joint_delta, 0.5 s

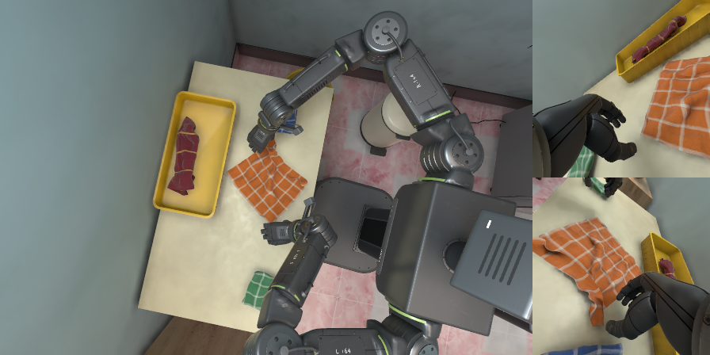R joints 92 52 -109 103 94 -50 -17, 494 -187 57, -10 -20 -97, 43 88 -23, 34, tips 13 16 105, 18 63 105, 4 62 105, -10 63 102, -23 65 91. L joints 114 13 -127 133 62 -81 145, 391 61 90, 0 0 -100, -93 -38 0, 34, tips 13 -16 104, 18 -62 105, 3 -63 105, -11 -63 102, -23 -65 92. Torso joints 661. Base. Camera 443 -5 995, 2 -7 -100, -96 -27 0

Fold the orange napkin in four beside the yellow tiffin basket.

R482503505527433593624501t500500500i500500500m500500500r500500500l500500500 L495314524356685493646501t500500500i500500500m500500500r500500500l500500500 B500500500
